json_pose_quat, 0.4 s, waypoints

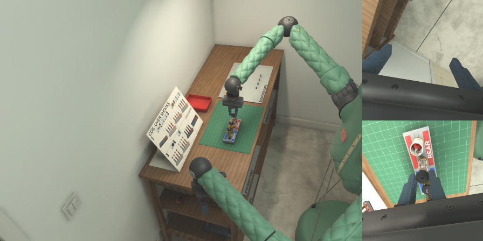R 643 -380 130, 0 0 -100, -95 33 0, 24. L 821 257 231, 0 0 -100, 0 100 0, 110. Base. Camera 755 1018 1395, 10 -73 -67, -99 -3 -12
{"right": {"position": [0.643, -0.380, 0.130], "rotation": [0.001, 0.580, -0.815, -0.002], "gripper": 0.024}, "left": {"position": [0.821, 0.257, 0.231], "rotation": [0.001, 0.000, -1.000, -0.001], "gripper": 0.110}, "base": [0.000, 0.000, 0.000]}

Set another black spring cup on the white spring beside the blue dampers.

{"right": {"position": [0.642, -0.380, 0.119], "gripper": 0.001}, "left": {"position": [0.821, 0.257, 0.230], "rotation": [0.000, 0.000, -1.000, -0.001]}}
